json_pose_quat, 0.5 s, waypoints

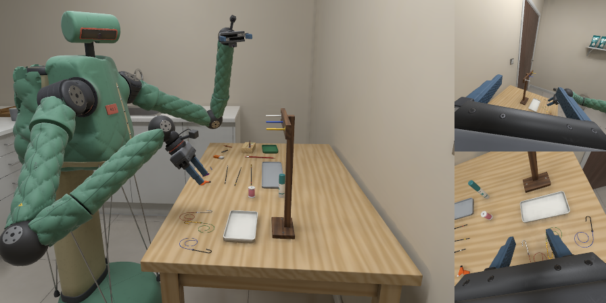R 609 -295 160, 60 8 -80, 8 -100 -5, 63. L 650 227 625, 41 -91 -7, -91 -41 -8, 110. Camera 904 -1326 562, -19 94 -28, 98 19 -2
{"right": {"position": [0.609, -0.295, 0.160], "rotation": [0.034, -0.947, -0.030, -0.317], "gripper": 0.063}, "left": {"position": [0.650, 0.227, 0.625], "rotation": [0.345, 0.599, -0.422, 0.587], "gripper": 0.110}}

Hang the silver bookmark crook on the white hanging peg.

{"right": {"position": [0.576, -0.252, 0.062], "rotation": [0.031, -0.930, -0.077, -0.357], "gripper": 0.057}}
